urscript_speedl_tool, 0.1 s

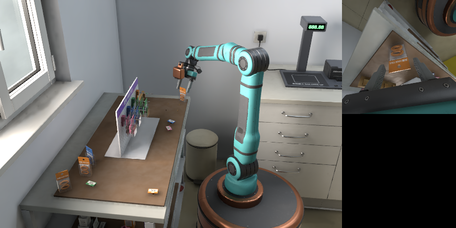R 63 853 1902, -30 91 -30, 71 0 -71, 70. Camera 1768, -1 48 88, 100 1 0

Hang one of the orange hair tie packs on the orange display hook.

speedl(in_tool([-0.005, 0.000, 0.006, 0.00, 0.00, 0.00]), a=5)
rq_move(93)
